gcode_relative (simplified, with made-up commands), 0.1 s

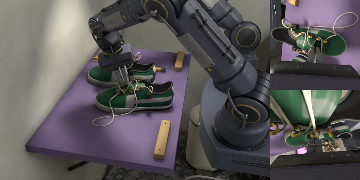R 454 -17 77, -40 57 -72, -91 -29 28, 3. L 446 21 93, -25 -12 -96, 92 30 -27, 5. Base. Camera 210 913 645, 18 -82 -54, -98 -22 0

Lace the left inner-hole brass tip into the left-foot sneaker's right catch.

T1 G91 G1 X0.0 Y0.0 Z0.0 A0.0 B0.0 C0.0 S0.3
T2 G91 G1 X0.2 Y0.7 Z-0.1 A0.0 B0.0 C0.0 S19.7
